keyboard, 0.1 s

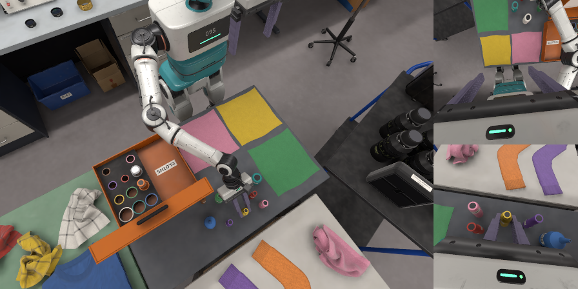R 156 946 102, 33 79 -52, -84 0 -54, 29. L 127 510 563, 0 100 0, -81 0 -58, 128. Base. Camera 1849, 4 92 39, 100 -5 0

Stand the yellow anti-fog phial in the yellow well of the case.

R> r10 x4
